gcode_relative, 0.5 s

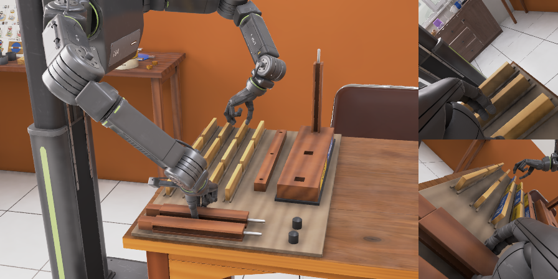R 427 -320 797, 0 8 -100, -3 100 8, 24, tips 13 20 104, 19 55 105, 6 57 106, -8 34 51, -18 33 46. L 399 195 836, 0 0 -100, 100 3 0, 30, tips 13 -18 104, 20 -60 105, 5 -61 105, -8 -34 56, -18 -33 50. Base. Camera 828 -1475 1479, -28 88 -38, 96 29 -3

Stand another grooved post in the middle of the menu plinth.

T1 G91 G1 X20.7 Y22.6 Z49.7 A0.0 B-4.4 C0.2 S8.9
T1 M100 (index) 0.3 -0.9 -0.1
T1 M100 (ring) -0.4 0.3 -2.9
T1 M100 (little) -0.4 1.0 -1.7
T2 G91 G1 X0.0 Y0.0 Z0.0 A0.0 B0.0 C0.0 S29.9
